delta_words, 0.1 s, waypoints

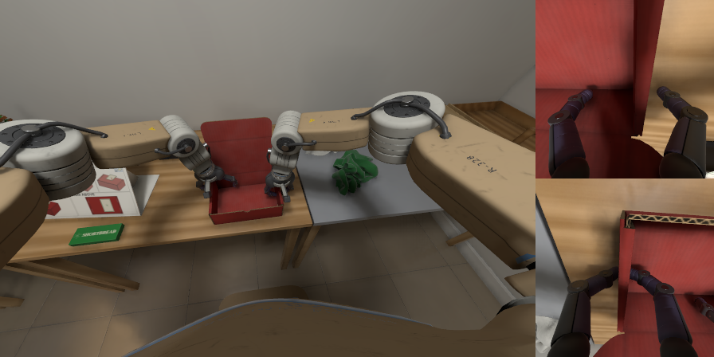R 35 546 370, -4 99 16, -99 -1 -16, 3, tips 0 -13 144, 0 7 143. L -182 550 406, 6 96 26, -99 9 -12, 95, tips 0 56 146, 0 -56 147. Base. Head -7 51. Camera 1379, 0 78 63, 100 0 0

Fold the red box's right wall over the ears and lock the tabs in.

R down 1 ccw 1 close 3t500502499i500498499 L right 0 close 1t500500500i500500500 B500499500
